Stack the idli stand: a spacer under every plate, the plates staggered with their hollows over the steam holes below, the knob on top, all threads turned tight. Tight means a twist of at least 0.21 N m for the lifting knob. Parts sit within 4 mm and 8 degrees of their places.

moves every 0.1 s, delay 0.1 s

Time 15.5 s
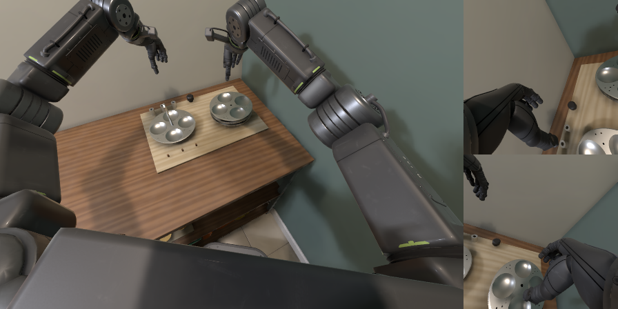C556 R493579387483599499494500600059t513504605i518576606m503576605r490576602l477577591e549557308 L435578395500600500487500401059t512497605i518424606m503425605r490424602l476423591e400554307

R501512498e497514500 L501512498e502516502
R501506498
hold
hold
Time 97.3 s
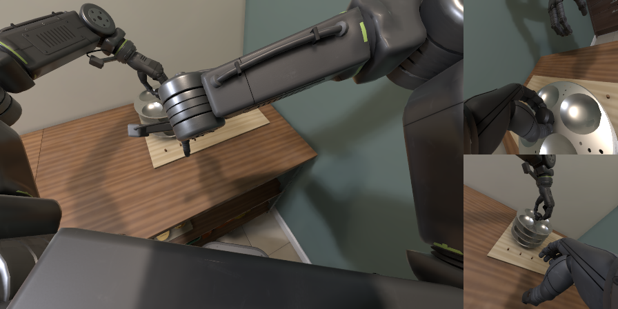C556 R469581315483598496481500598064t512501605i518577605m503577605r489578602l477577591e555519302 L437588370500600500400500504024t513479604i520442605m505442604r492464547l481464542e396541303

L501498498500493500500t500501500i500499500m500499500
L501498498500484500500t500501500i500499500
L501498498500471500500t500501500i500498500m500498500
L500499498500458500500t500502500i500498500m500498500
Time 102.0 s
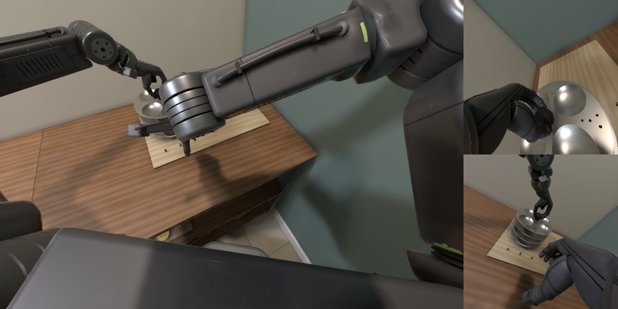C556 R470581315483598496481500598064t512501605i518577605m503577605r489578602l477577591e555519302 L437588370498600499433498426024t512479604i520443605m505443604r492464547l482465543e385540291

L500505499500562498500e524508529
L501504498500554498500e527503530
L501504498500544498500
L501504498500530499500
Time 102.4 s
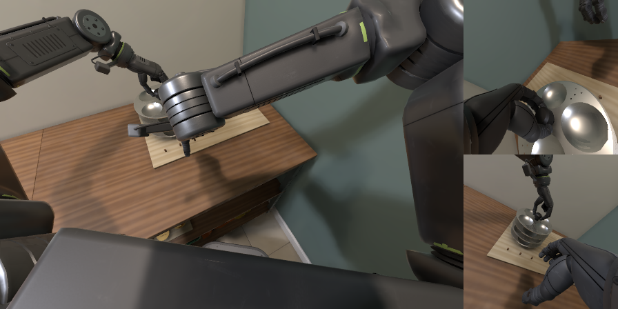C556 R469581315483598496481500598064t512501605i518577605m503577605r489578602l477577591e555519302 L437588370499600500403499478024t512480604i520443605m505443604r491464547l482465543e390541298

L500504498500517500500
hold
hold
hold
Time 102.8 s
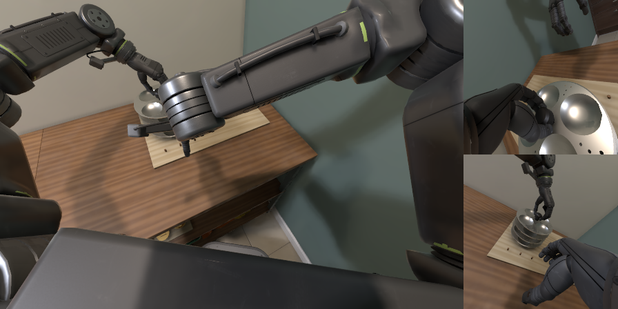C556 R469581315483598496481500598064t512501605i518577605m503577605r489578602l477577591e555519302 L437588370500600500400500503024t512480604i520443605m505443604r491464547l482465543e395542302

hold
L500501498t502487497i499507499m500506499
L500498499500499500500t500501500i500501500m500501500
L501498499500493500500i500499500m500499500
L501498498500484500500t500502500i500499500m500499500
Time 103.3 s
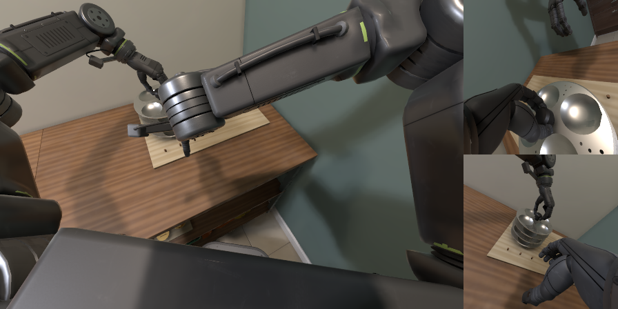C556 R469581315483598496481500598064t512501605i518577605m503577605r489578602l477577591e555519301 L437587370500600500400500503026t512481604i520442605m505442605r491464547l482465543e395541302

L500498498500470500500t500501500i500498500m500498500
L500499498500458500500t500502500i500497500m500498500e477494475
L500499498500448500500t500503500i500496500m500497500
L501499498500441500500m500497499
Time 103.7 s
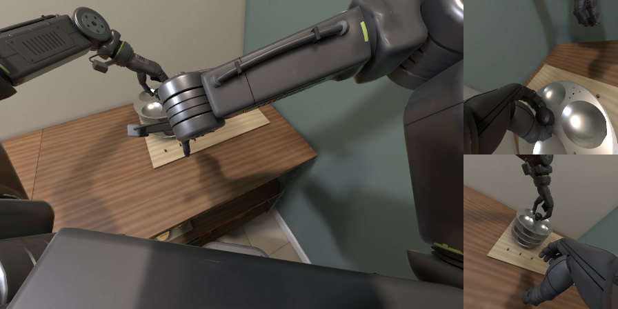C556 R469581315483598496481500598064t512501605i518577605m503577605r489578602l477577591e555519301 L437587370499600500405499468031t512483604i520439605m505439605r491464547l482465543e390541297

L502498498501437499500i500499500m500498500
L503498498501435499500i500501500
L503498499502435499500i500501500r500501503l500501501
L502498500502434499500i499500500l500502505
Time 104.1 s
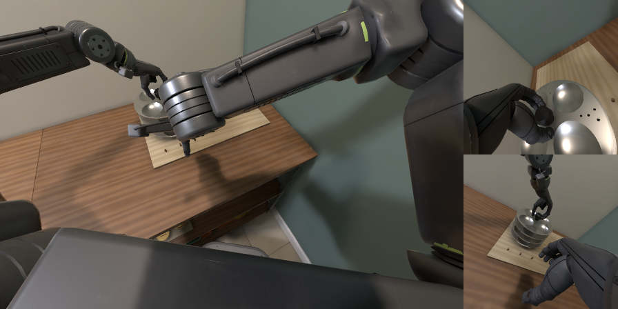C556 R470581315483598496481501598064t512501605i518577605m503577605r489578602l477577591e555519302 L437588369499600498449498414035t512485604i520437605m505437605r491464547l482465543e384537289

L502498501502434500500i500499500
L501498501502434500500r500501505l500500503
L501498500502437501500l500500502e532480529
L501498500501442501500r500501504e537476529
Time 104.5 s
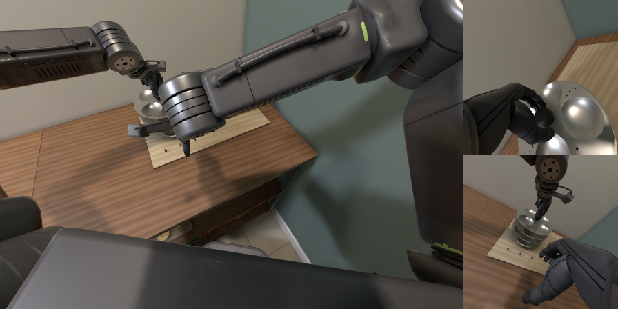C556 R470581315483598496481501598064t512501605i518577605m503577605r489578602l477577591e555519302 L437588370500600499521499402036t512485604i520437605m505437605r491466552l481467548e388532292

L500498499501452501500l501501502e539472525
L500498499500463501500r500500502l501500501e535474519
L500498499500477501500l501500501
L500498499500488501500
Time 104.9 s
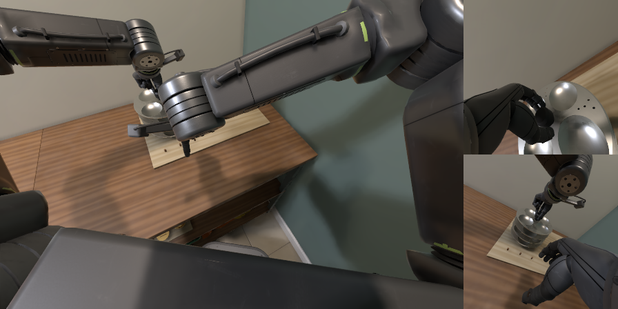C556 R469581315483598496481500598064t512501605i518577605m503577605r489578602l477577591e555519301 L437587370500600500569500428036t512485604i520437605m505437605r491466555l482467550e401523300

hold
hold
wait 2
Lt501495500i500505500m500504500
hold
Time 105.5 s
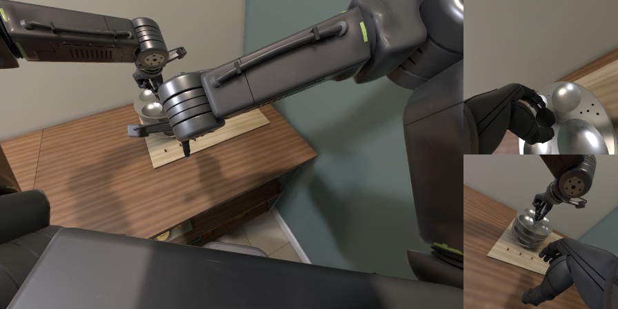C556 R469581315483598496481500598064t512501605i518577605m503577605r489578602l477577591e555519301 L437587370500600500572500431035t512485604i520437605m505437605r491466555l482467550e402522301

Li500505500m500504500
Lt500496500i500505500m500504500
Lt500501500i500501500m500504500
Lt500499500i500501500m501500500
Lt501489498i499506499m500504499r500500499l500500499
Lt502479494i498510497m500508497r500500497l500500498
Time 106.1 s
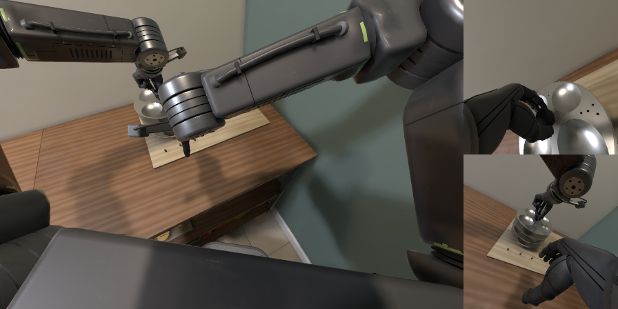C556 R469581315483598496481500598064t512501605i518577605m503577605r489578602l477577591e555519301 L437587370500600500572500431028t513482604i520441606m505441605r491466555l482467550e402522301

Lt502481495
Lt502480495i499511497m499510497l501500498
L500501499i499512497r500500498l501499498
L500504499t502480494r500500498
L501506499500504500500t502479493m500510496r500500498l500500498
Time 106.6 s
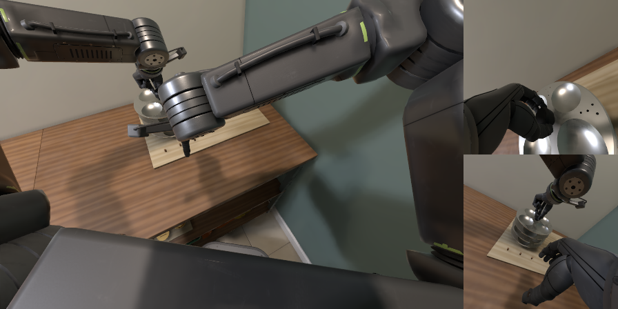C556 R469581315483598496481500598064t512501605i518577605m503577605r489578602l477577591e555519302 L437588370500600500572500431024t513480604i520443605m505443605r492466552l482466547e402522301

L501506498500511500500t502476492i498513496m500511496r500500498l500500498
L500505499500523500500t503474491i498514496m500512495r500500498e486504490
L500505499499536500500r500499498l500500498e475511483
L501505499499548500500r500499498l500499498e464528478
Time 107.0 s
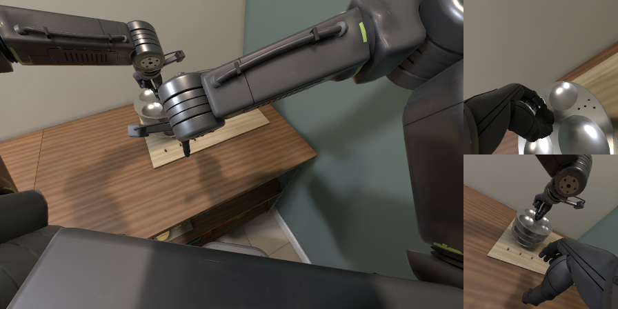C556 R469581315483598496481500598064t512501605i518577605m503577605r489578602l477577591e555519302 L437588370500600500560500420024t513479604i520443605m505443605r492466550l482466545e400523300

L501505498500557500500t502474491e459542475
L500505498500562500500
L500505498500565500500
L500505498500566500500i498515496r500499499l500499500
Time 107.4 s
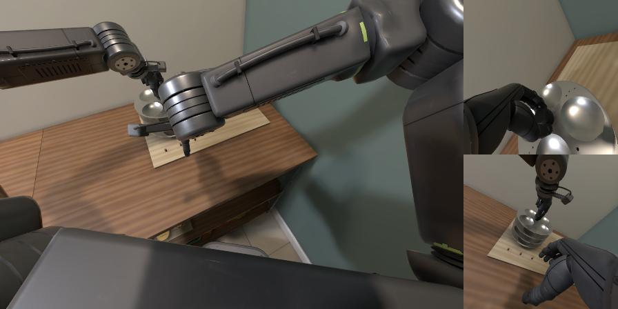C556 R469581315483598496481500598064t512501605i518577605m503577605r489578602l477577591e555519302 L437588370500600499501499400024t512479604i520443605m505442604r492465548l482466543e388532293

L500504499501566499500
L499504499501566499500
L500504499501566499500
L500504499501565499500
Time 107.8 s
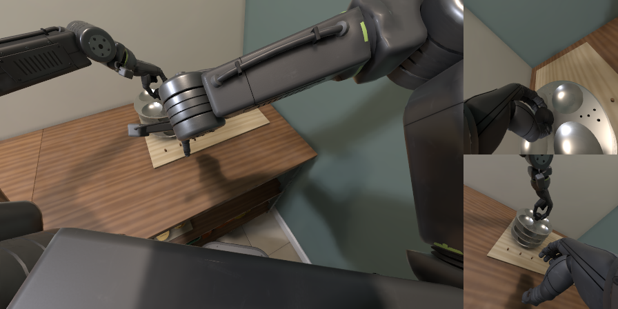C556 R469581315483598496481500598064t512501605i518577605m503577605r489578602l477577591e555519302 L437588370498600499433498426024t512479604i521443606m505442604r492465547l482465543e384538289

L501505499500562498500e525508531
L501504499500554498500e528504532
L501504499500543498500
L501504499500530499500
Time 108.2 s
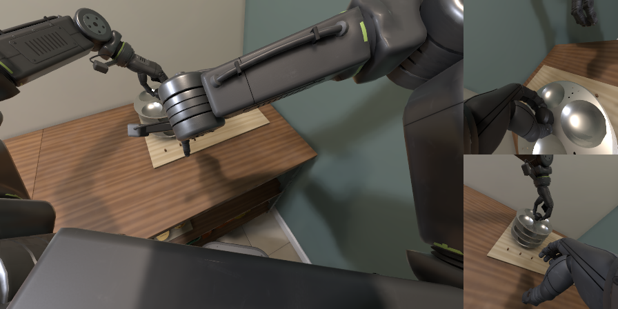C556 R469581315483598496481500598064t512501605i518577605m503577605r489578602l477577591e555519302 L437588370499600500401499484024t512479604i521443606m505442604r492465547l482465543e390541298

Lt504474491m500512496r500499499
hold
hold
hold
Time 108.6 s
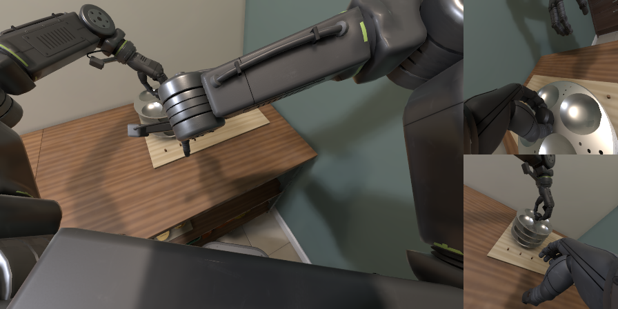C556 R469581315483598496481500598064t512501605i518577605m503577605r489578602l477577591e555519302 L437588370500600500400500503024t512479604i521443606m505443604r492464547l482465543e395542302

hold
L501501499t502487496i498508498m500506498
L501498499t499500500i500501500m500501500
L501497499500493500500t500501500i500499500m500499500
L500498499500484500500t500501500i500498500m500498500
L500498498500471500500t500501500i500498500m500498500
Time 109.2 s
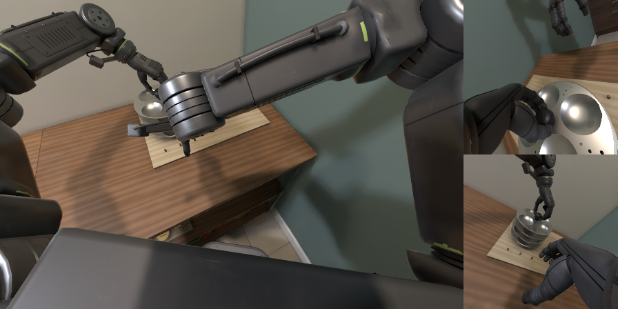C556 R469581315483598496481501598064t512501605i518577605m503577605r489578602l477577591e555519301 L437587370500600500400500500027t512482604i521441606m505441605r492464547l482465543e394542301

L500499498500459500500t500502500i500497500m500497500e477494475
L501498498501448500500t500504500i500495499m500495500r500501503l500502502
L501499498501440500500i499496499m500495500l500501502
L502498498501437500500t500502500i499498500m500498500r500502506l501502504e485484476
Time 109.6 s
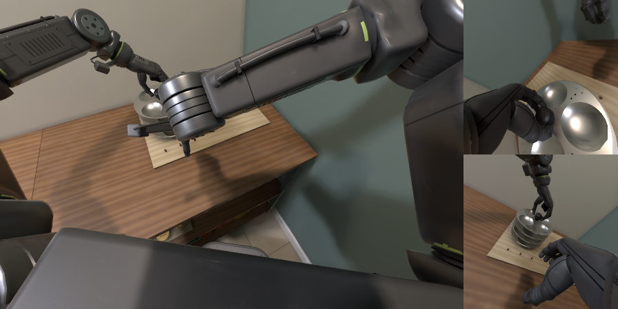C556 R470581315483598496481501598064t512501605i518577605m503577605r489578602l477577591e555519301 L436588370499600499408499461032t512483604i521438606m505438605r492464547l482465543e388540294

L503498498501435499500r500501503
L503498498501435499500l500500501e499489495
L502498499502434499500r500500502l500500501
L501498501502434499500l500500501
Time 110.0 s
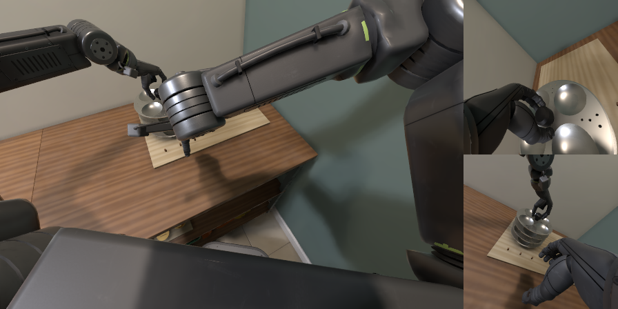C556 R470581315483598496481500598064t512501605i518577605m503577605r489578602l477577591e555519302 L437588369499600498457498410037t512485604i520436606m505436605r492466552l482467547e384535288

L501498501502434500500e525484525
L501498501502437501500r500500502l500500501e532479529
L501498500502441501500l500500501e538475530
L500498499501451501500l500500501e538473525
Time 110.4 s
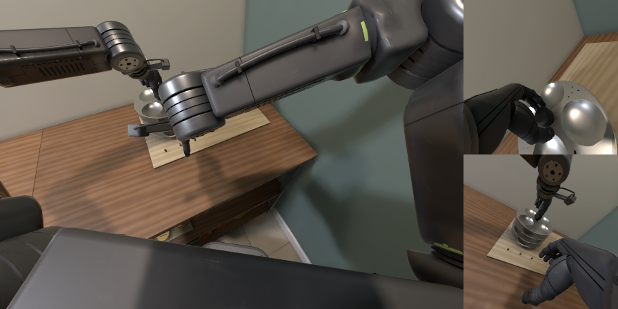C556 R470581315483598496481500598064t512501605i518577605m503577605r489578602l477577591e555519301 L437588370501600499529499404037t512485604i520436606m505436605r492466554l482467548e390531294

L500498499500463501500l500500501e535473519
L500498499500477501500
Ll500500501
Ll501500501
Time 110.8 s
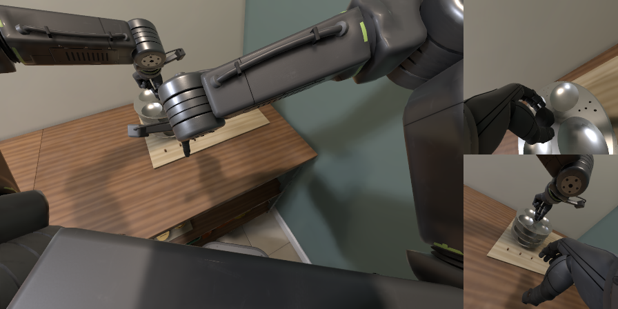C556 R469581315483598496481500598064t512501605i518577605m503577605r489578602l477577591e555519301 L437587370501600500570500428037t512485604i520436606m505436605r492466555l482467549e401523301

hold
hold
hold
Lt501495500i500506499m501504500
hold
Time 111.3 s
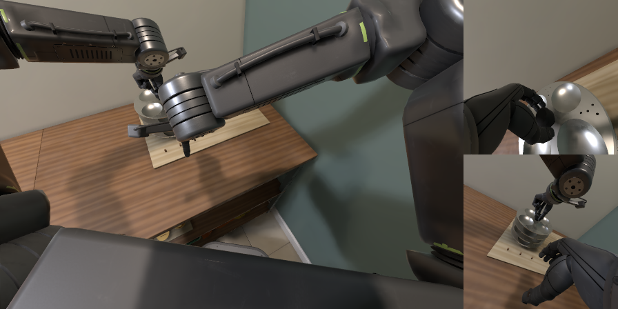C556 R469581315483598496481500598064t512501605i518577605m503577605r489578602l477577591e555519301 L437588370500600500572500431036t512485604i520436606m505436605r492466555l482467550e402522301

Li500505500m500504500
Lt500496500i500504500m500504500
Lt500501500i500499500m500504500
Lm500504500
Lt500494499i499503500m500501500
Lt501484497i499509499m500506498r500500498l500500498
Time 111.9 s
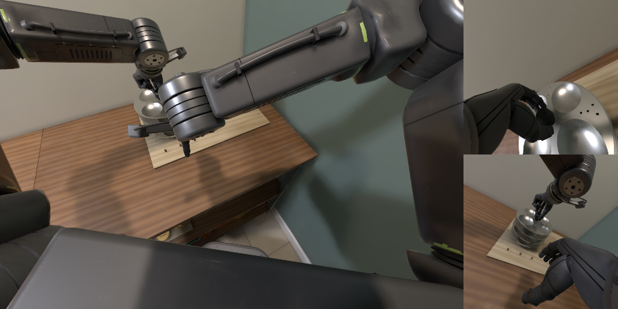C556 R469581315483598496481500598064t512501605i518577605m503577605r489578602l477577591e555519301 L437588370500600500572500431029t513483604i520440605m505441605r492466555l482467550e402522301

Lt501484496
Lt501483496i499509498m499508497r500500497
L500501499t502482495i499509497l500500498
L500504499t502480495i499511497m499510497r500500498
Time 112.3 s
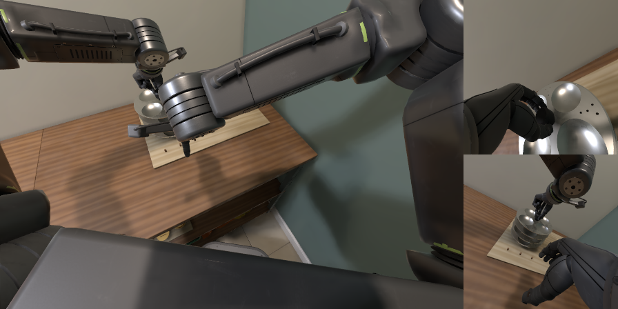C556 R469581315483598496481500598064t512501605i518577605m503577605r489578602l477577591e555519302 L437588370500600500572500431025t513480604i520442606m505442605r492466553l482467548e402522301

L500506499500504500500t502480494i499511497r500500498l501500498
L501506499500511500500t502477493i498512497m500511497r500500498l501499498
L500505499500523500500t503475491i498513496m500512496r499500498e486504490
L501505499499536500500t503474491i498514496r499500498l500500498e475512483
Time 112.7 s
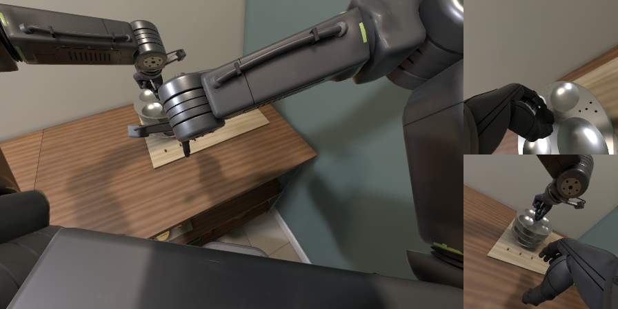C556 R469581315483598496481500598064t512501605i518577605m503577605r489578602l477577591e555519302 L437588370500600500567500426024t513479604i520443605m505443605r492466550l483466545e401523301

L501505499499548500500r500500498l500500498e464529478
L501505499500557500500t502474491r500499498l500500498e459542475
L500505498500562500500l500499499
L500505498501565500500
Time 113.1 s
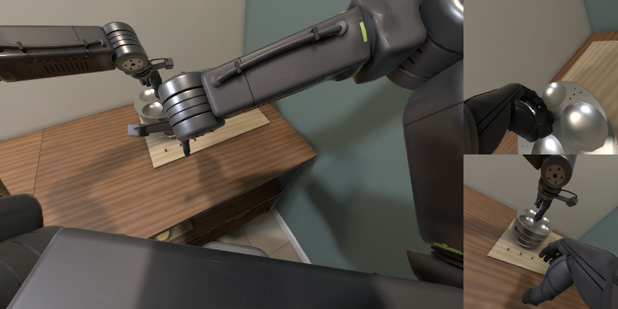C556 R469581316483598496481500598064t512501605i518577605m503577605r489578602l477577591e555519302 L437588370500600499510499401024t512479604i520443605m504443605r492465548l482466543e388533293

L500505498501566500500
L500505499501566500500
L499505499501566499500
L500505499500566499500r500499499
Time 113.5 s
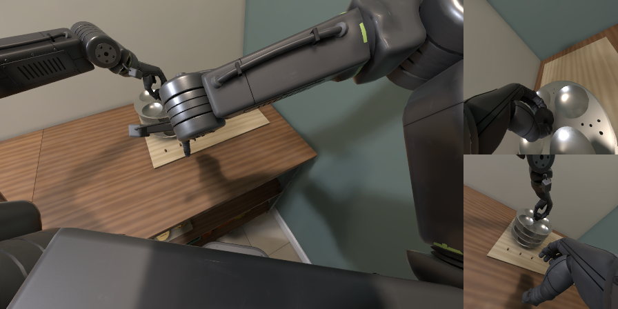C556 R470581315483598496481500598064t512501605i518577605m503577605r489578602l477577591e555519302 L437588370499600499448499415024t512479604i520443605m504442605r492465548l482465543e384538289

L500505499500565499500
L501505499500562499500e525508531
L501504499500554498500e528505532
L501504499500544498500e526504526
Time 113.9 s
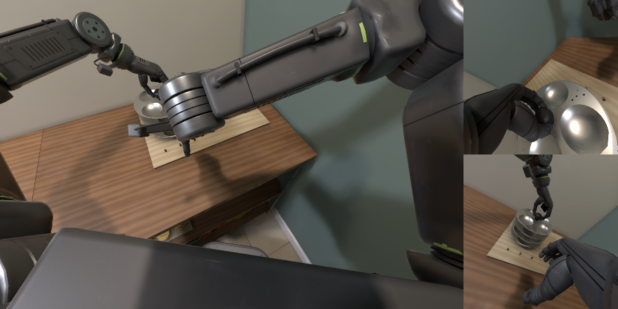C556 R469581315483598496481500598064t512501605i518577605m503577605r489578602l477577591e555519302 L436588370499600500404499470024t513479604i520443605m504443605r492464547l482465543e388542295

L501504499500530499500e521503521
L501504499500517500500
hold
hold
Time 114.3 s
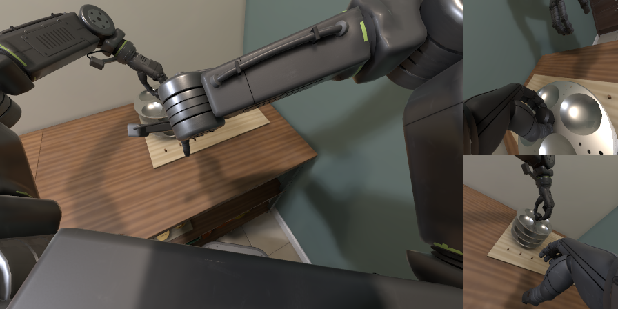C556 R469581315483598496481500598064t512501605i518577605m503577605r489578602l477577591e555519302 L437588370500600500400500503024t513479604i520443605m505443605r492464547l482465543e395542302

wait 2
L500501499t500486496i499508498m500506498
L500498498500499500500t499500500i500501500m500501500
L501498498500493500500t500501500i500499500m500499500
L501498498500484500500t500501500i500498500m500499500
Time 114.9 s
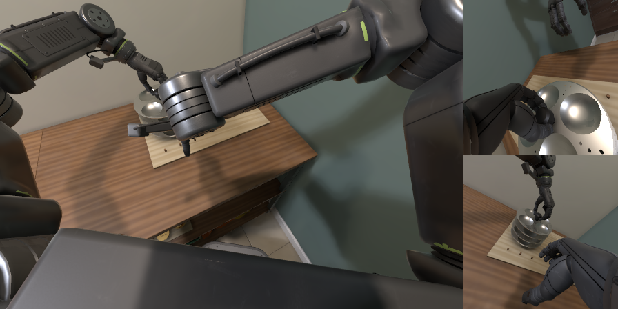C556 R469581315483598496481500598064t512501605i518577605m503577605r489578602l477577591e555519302 L437588370500600500400500503026t513481604i520442605m504442605r492464547l482465543e395541302

L500498499500471500500t500501500i500498500m500498500
L500498499500458500500t500502500i500497500m500497500
L500498499500447500500t500505500i500496500m500495500r500500502l500501501e476491471
L501499498501441500500t500504500i499496500r500501503l500502504
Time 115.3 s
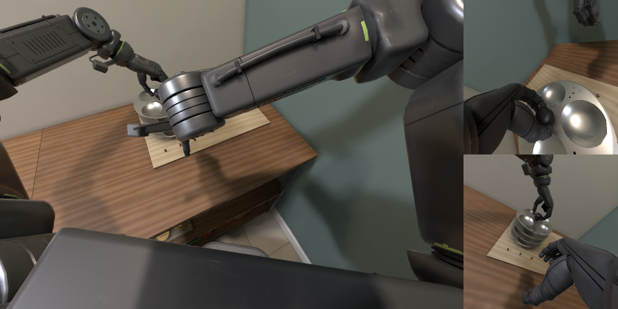C556 R469581315483598496481500598064t512501605i518577605m503577605r489578602l477577591e555519301 L436588370499600499405499469031t512483604i520438605m505439605r492464547l482465543e390541297

L502499498501437499500t500502500i499498500m501498500r500502506
L503498498501436499500
L503498498501435499500i500501500r500500503e499488495
L503498499502434499500r500500502l500500501
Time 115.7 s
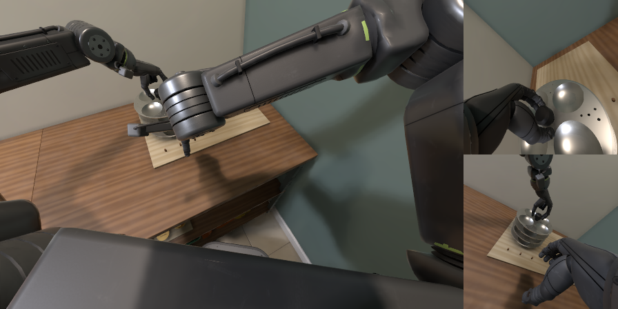C556 R470581315483598496481500598064t512501605i518577605m503577605r489578602l477577591e555519302 L437588369499600498457498410037t512486604i520436605m505436605r492466553l482467547e384536288

L502498500502434500500r500500502l500500501
L501497501502434500500l500500501
L500497501502436500500l501500501e532480529
L500498500502441501500r500500501l501500502e538476530
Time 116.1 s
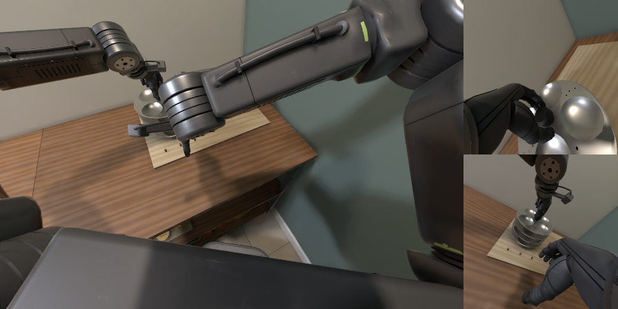C556 R470581315483598496481501598064t512501605i518577605m503577605r489578602l477577591e555519302 L437588370501600499521499402036t512485604i520437605m505436605r492466555l482467548e388533292

L500498499501451501500e538472525
L500499499500463502500e535474519
L500498499500477501500
hold
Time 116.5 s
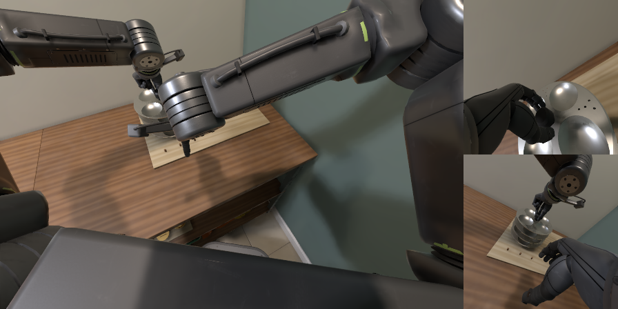C556 R469581315483598496481500598064t512501605i518577605m503577605r489578602l477577591e555519301 L437588370500600500568500426036t512485604i520437605m505436605r492466556l482467550e399524300

hold
hold
hold
hold
Lt500495500i500505500m500505500
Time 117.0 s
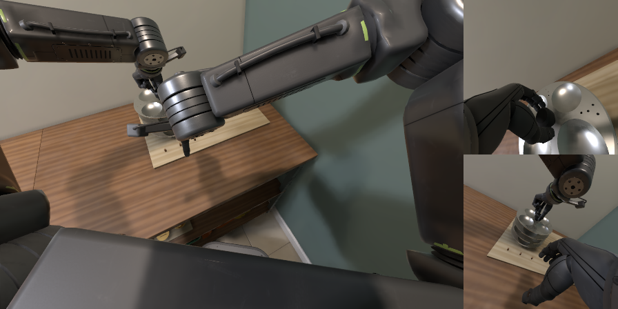C556 R469581315483598496481500598064t512501605i518577605m503577605r489578602l477577591e555519301 L437587370500600500572500431036t512485604i520437605m505436605r492466556l482467550e402522301

hold
Lt500495500i500505500m500505500
Lt500496500i500505500m500505500
Lt500501500i500501500m500505500
Lt500496499i500503499m500502499
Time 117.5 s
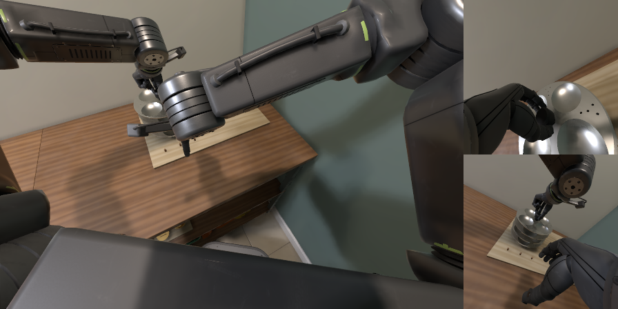C556 R469581315483598496481500598064t512501605i518577605m503577605r489578602l477577591e555519301 L437587370500600500572500431028t512482605i520441606m506442606r492466556l482467550e402522301

Lt501485497i499507498m499506498r500500498l500500499
Lt502475492i499512496m499510495l500500498
L501501498t503473491i498513496m499511495r500500497
L501505499t503473491i498514496m500513495l501500498
L500506499500504500500t503474491r500500498l501500498
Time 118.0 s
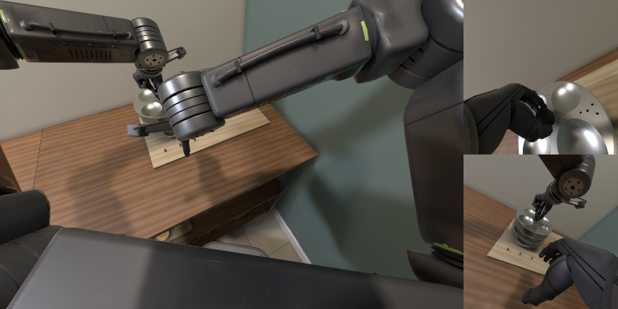C556 R469581315483598496481500598064t512501605i518577605m503577605r489578602l477577591e555519301 L437587370500600500572500431024t512479604i520443605m505443605r492466553l482467548e402522301

L500506499500511500500i498514496r500500498e495502497
L500505499500523500500r500500498l500500498
L501505499499536500500
L501505499499548500500r500500498l500500498e464529479
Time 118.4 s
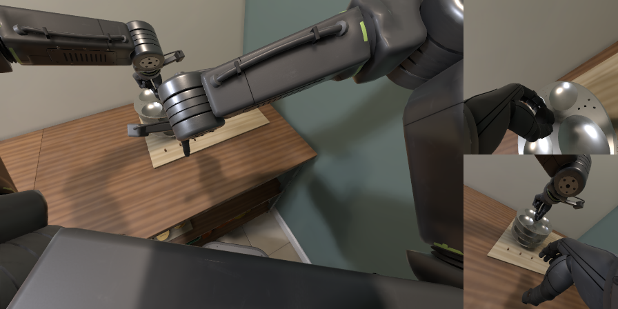C556 R469581315483598496481500598064t512501605i518577605m503577605r489578602l477577591e555519302 L436588370500600500560500420024t513479604i520442605m505443605r492466551l483467546e399523300

L501505499499557500500e459541475
L500505498500562500500r500500498e463540474
L500505498501565500500
L500505498501566500500
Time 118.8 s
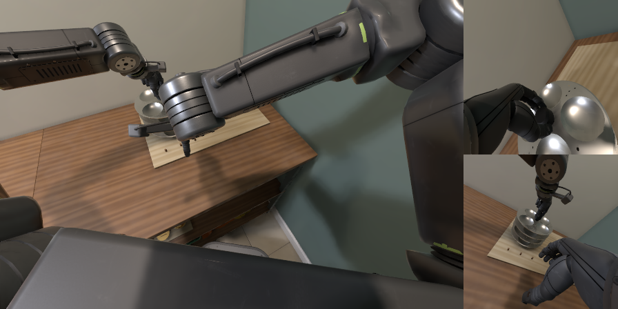C556 R470581316483598496481500598064t512501605i518577605m503577605r489578602l477577591e555519302 L437588370500600499501499400024t512479604i520442605m505442605r492466549l483467544e388533293

L500505499501566500500
L500505499501566499500r499499499l500499499
L500505499501566499500
L500505499500565499500
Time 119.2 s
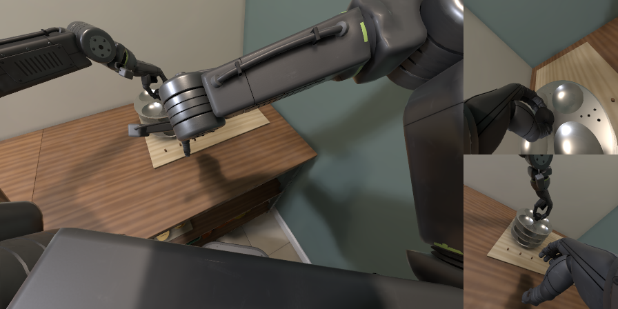C556 R469581315483598496481500598064t512501605i518577605m503577605r489578602l477577591e555519302 L437588370499600499426498433024t512479604i520442605m505442605r492466548l482466543e385540291

L501505499500562499500e525508531
L501505499500554498500e528503531
L501504499500544498500
L501504498500530499500
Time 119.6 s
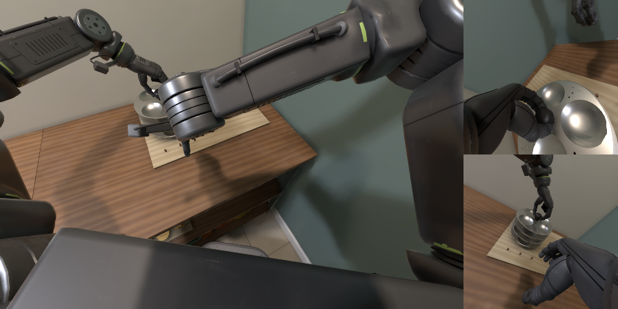C556 R469581315483598496481500598064t512501605i518577605m503577605r489578602l477577591e555519302 L437588370499600500401499484024t513479604i520442605m505443605r491466548l482466543e390542298

L501504498500517500500
hold
hold
hold
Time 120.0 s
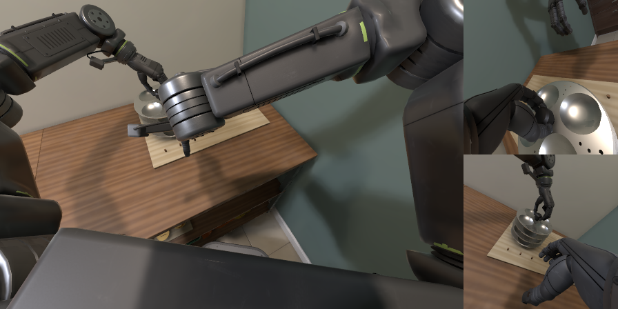C556 R469581315483598496481500598064t512501605i518577605m503577605r489578602l477577591e555519302 L437588370500600500400500504024t513479604i520442605m505443605r491466548l482466543e395542302

hold
L500501499t501487496i499507498m500506498
L500498499500499500500t499500500i500501500m500501500
L501498499500493500500t500501500i500499500m500499500
L501498498500484500500t500501500i500499500m500499500
L500498498500471500500t500501500i500498500m500498500
